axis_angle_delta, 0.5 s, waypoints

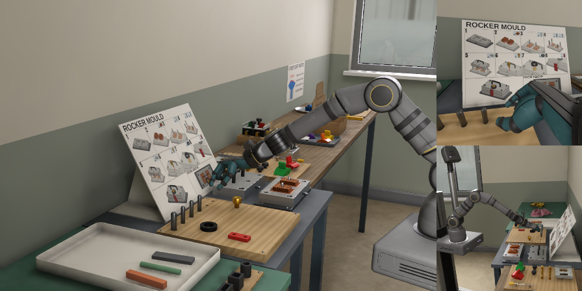R 635 228 71, 18 65 -74, 96 -27 0, 14, tips 13 21 105, 12 58 106, 6 37 62. Base. Camera -260 1368 557, 60 -76 -25, -78 -62 2

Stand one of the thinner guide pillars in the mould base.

position: 1.7 4.8 -3.4; rotation: -0.07 -0.02 1.00 1.4; gripper: 1.4; thumb: 0.0 0.1 0.0; index: 0.0 0.0 0.0; middle: -0.1 0.1 -0.1
base: 0.0 0.0 0.0
